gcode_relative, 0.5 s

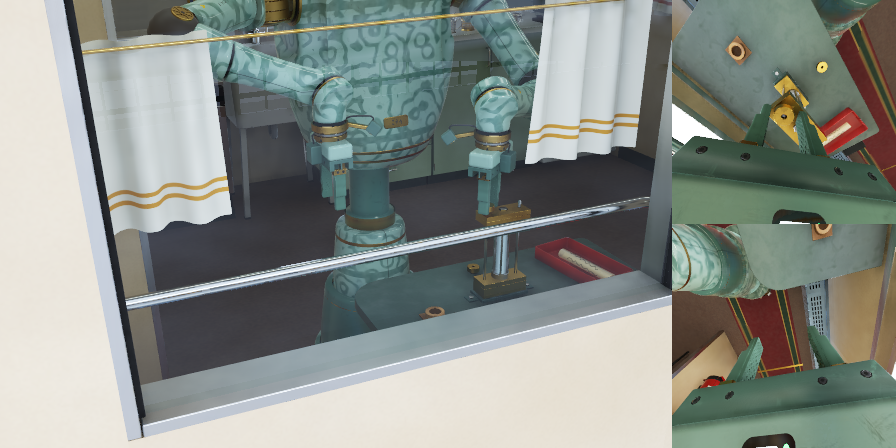R 289 -217 243, 0 1 -100, 100 -6 0, 64. L 398 69 209, -1 -1 -100, -55 84 0, 36. Base. Camera 1544 -743 778, -84 36 -40, 40 91 -4

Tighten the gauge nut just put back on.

T2 G91 G1 X0.0 Y0.2 Z-0.1 A0.5 B-0.3 C54.3 S36.3
